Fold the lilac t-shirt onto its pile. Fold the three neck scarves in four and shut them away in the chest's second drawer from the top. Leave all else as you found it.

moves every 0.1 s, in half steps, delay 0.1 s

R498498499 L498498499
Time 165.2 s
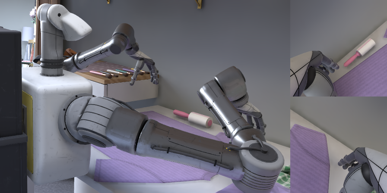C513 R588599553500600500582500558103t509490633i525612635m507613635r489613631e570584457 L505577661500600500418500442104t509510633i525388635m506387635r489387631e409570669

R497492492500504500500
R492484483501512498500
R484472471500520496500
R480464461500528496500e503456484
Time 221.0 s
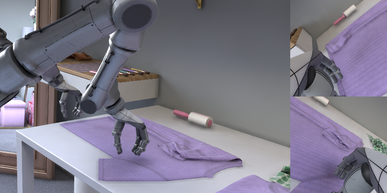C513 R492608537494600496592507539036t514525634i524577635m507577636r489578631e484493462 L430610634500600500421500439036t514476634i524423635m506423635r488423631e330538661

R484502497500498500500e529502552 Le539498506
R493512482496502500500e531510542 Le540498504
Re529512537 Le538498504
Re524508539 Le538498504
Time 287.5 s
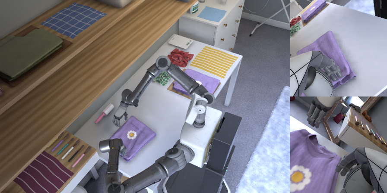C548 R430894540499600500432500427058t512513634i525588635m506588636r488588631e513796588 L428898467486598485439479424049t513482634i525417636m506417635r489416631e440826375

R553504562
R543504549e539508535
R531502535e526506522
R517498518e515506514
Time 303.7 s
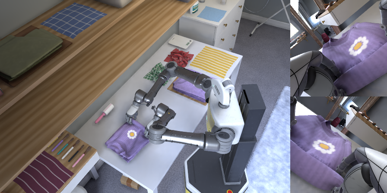C548 R446915555493599493432490427019t516534635i525572635m507567635r488559632e534851632 L480915524493599493569510572022t516464635i524426635m506426634r489438632e500829463

R502510494i500495500r500493499 L501510493t501494500r500507499
R502510494t501506500i500495500m499494500 L501510493t501493499r500507499
Rt501503499i500494500m499493499 Lt501492499r500506499
Ri500494500m500493499 Lt501496499i500499500r500501500
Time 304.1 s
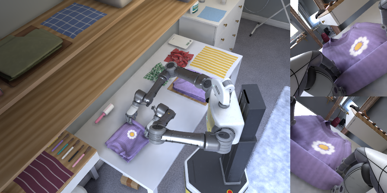C548 R445915555493599493432490427014t516535636i525568636m507562636r488554632e533851632 L479915524493600493569510572018t517461635i524426635m506426634r489444632e500829462

Ri500493500m500498499 Lt502481493i500508498m500503499r500486499
Ri500493499 Lt504467484i499517495m500508498r500487499
Rt502521494i499490496m499494497r501502500 Lt506459477i498522493m500511497
Rt504535486i497483492m499489495 L502510494t505465479
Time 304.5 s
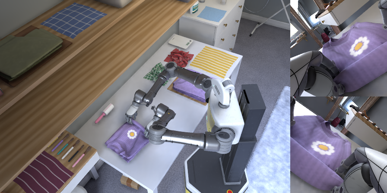C548 R445915555493599493432490427012t516533635i525563636m507560636r488553632e533851632 L479915524493600493569510572007t518452633i525430634m506428633r489432631e500829462

Rt506545477i496479489m499486493 Lt504466480
Rt506542478r500499499 Lt504467480
Rt506541478i496481491 Lt504467480
Rt506542478i494483492m500487494 Lt504467480
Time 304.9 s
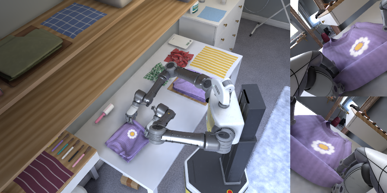C548 R445915555493600493432490427003t517538634i528558634m506559635r489558632e533851632 L479915524493600493569510572005t518451632i525430634m506429633r489431631e500829462

Rt506542478r500497499 Lt504467480
Rt506542478i493483492m500486494r500496499 Lt504467480
Rt506542478 Lt504467480
R505500494t506542478i494481491 L501502493t504467480
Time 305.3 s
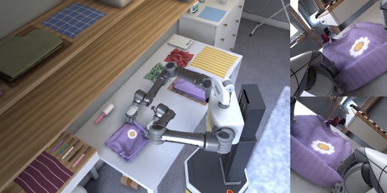C548 R445915555493600493432490427003t517539634i526559634m507559635r489557633e533851632 L479915524493600493569510572005t518451632i525430634m506429633r489431631e500829462

R502486491500500500500t506542478 L499488492498500499500t504467480
R499468489498500503500t506542478r500491496 L497470488497500500500t504467480
R497450488496500505500t506543478i491484493m498484493 L497452485495500504500t504467480e507468523
R498442486496502505500t506543478e491480495 L497442485495500506500t504467480e511446534
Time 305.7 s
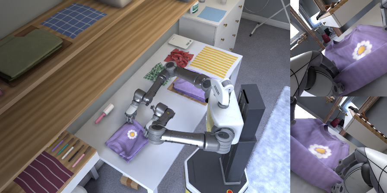C548 R444910554491599492432488428003t517538634i530557634m508559636r488557633e533850632 L478910522492599492569511572005t519450632i525430634m506430634r489431631e500827461

R500440487495502504500t506543478i493481491 L495440486495500506500t504467480e512448530
R497442488494502505500t506543477i498478489 L495440486494500505500t504467480e514452531
R495444484494502505500t506543477 L492444484494500505500t504467480e517452533
R495446481495502506500t506544477 L492444481494500505500t504468480e515462527
